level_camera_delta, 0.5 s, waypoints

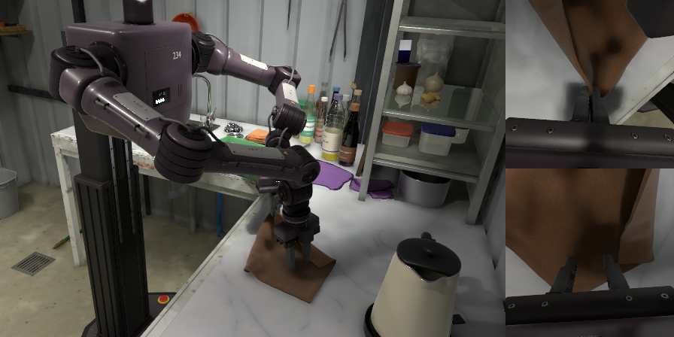R 151 637 827, 14 99 0, 83 -11 55, 38. L 95 594 994, 4 100 -6, -98 3 -21, 3. Camera 676, 2 42 91, 100 -5 0

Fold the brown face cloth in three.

R546506529496502502500 L500500501500500500497
